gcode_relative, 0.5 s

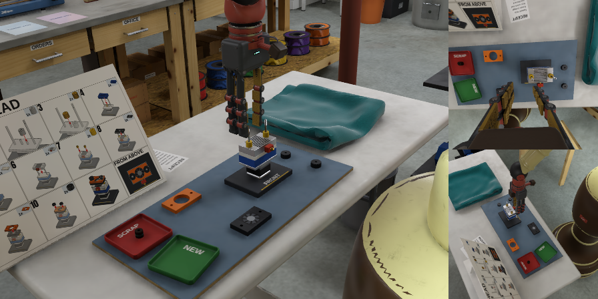R 538 -241 185, 1 0 -100, -12 -99 0, 46. Camera 4 551 631, 53 -70 -47, -81 -58 -6

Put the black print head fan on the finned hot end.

G91 G1 X-49.4 Y76.1 Z-69.4 A-0.3 B0.3 C0.0 S89.9
